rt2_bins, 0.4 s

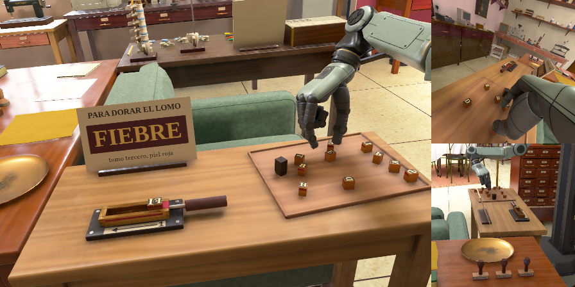R 569 106 844, -28 3 -96, -8 99 6, 20, tips 20 29 149, 20 84 150, 8 52 89, -13 48 80. Camera -24 452 1213, 86 -15 -49, -21 -98 -7

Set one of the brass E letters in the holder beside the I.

0 129 118 118 129 124 142 211 128 128 128 128 128 128 128 128 128 128 128 128
